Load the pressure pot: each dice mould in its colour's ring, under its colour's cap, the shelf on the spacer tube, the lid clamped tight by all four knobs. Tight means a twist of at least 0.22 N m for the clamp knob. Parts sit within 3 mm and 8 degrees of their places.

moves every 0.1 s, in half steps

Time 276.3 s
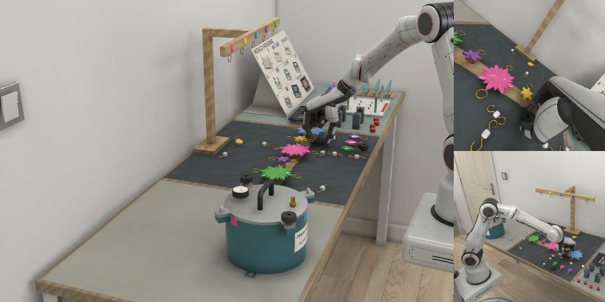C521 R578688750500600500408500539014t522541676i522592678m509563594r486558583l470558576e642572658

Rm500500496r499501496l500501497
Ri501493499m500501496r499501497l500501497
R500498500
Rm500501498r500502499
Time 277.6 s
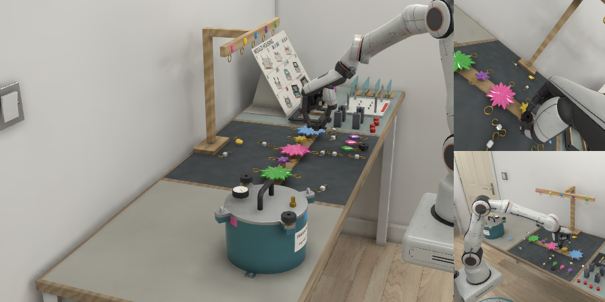C521 R574671742500600500405500533015t521541676i522591678m509564589r485561579l469559572e644566647

R445464387500470500500t501511497i501489497
R443470385498468500500t501513497i502487497
R443474385498466500500t501515496i502485496
R444476383498466500500t501516495i502483495
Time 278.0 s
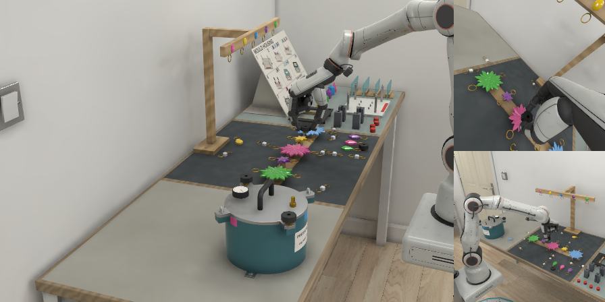C521 R561663715500600501400500507014t522542676i522591678m509564589r485561579l469559572e646563635

R444476381496466501500t501517495i502483495
R446476383496466501500
R445476385498466502500
R446478383498466502500
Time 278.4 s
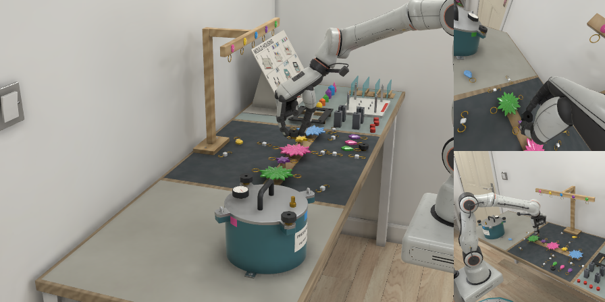C521 R550658692501600501401501485014t522543676i521591678m509564589r485561579l469559572e647561628

R446478381496464501500
R449476380496464501500
R448476382498466502500
R448476382498466502500
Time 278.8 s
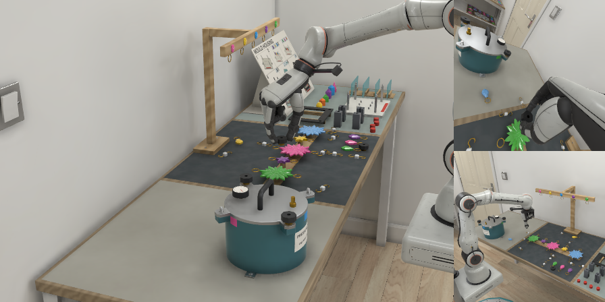C521 R537653664500600501410501457014t522543676i521591678m509564589r485561579l469559572e646561625

R449478380496464501500
R449476380496464501500
R449476380498466502500
R449476378498468502500
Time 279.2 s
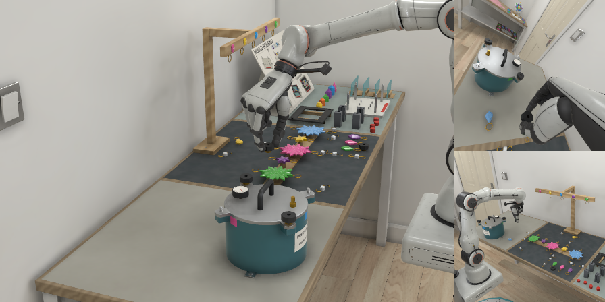C521 R526648638501600501424501435014t522543676i521591678m509564589r485561579l469559572e641562624

R449478378496468501500
R450478382496468501500
R449478380498470502500
R450478380498472502500
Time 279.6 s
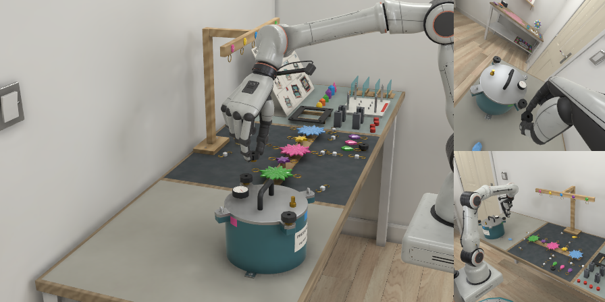C521 R515643612501600501441502419014t522543676i521591678m509564589r485561579l469559572e631564623

R452480380496472501500
R450482382496474501500
R450484382498476502500
R450490380498478502500
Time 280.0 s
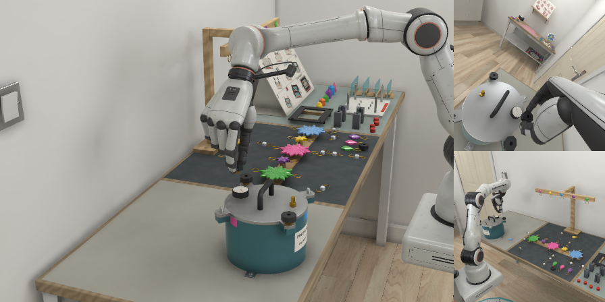C521 R505639586501600501459502409014t522543676i521591678m509564589r485561579l469559572e616570618

R455498387496480501500
R463510409495486503500
R474524436497490504500
R486538467
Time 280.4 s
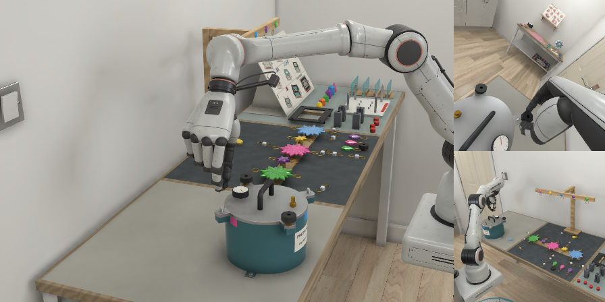C521 R497641566501600501470501405014t522543676i521591678m509564589r485561579l469559572e604578611

R496544489
R500532500
hold
R502500502t500514497i502485496
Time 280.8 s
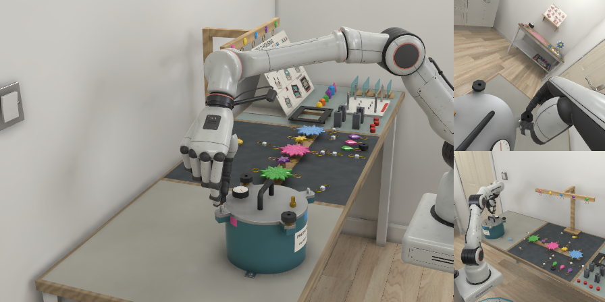C521 R496648564501600500470500405014t522543676i521591678m509564589r485561579l469559572e603579611

Rt500508498i502491497
Rt499506499i501493498
R502498500t500507498
hold
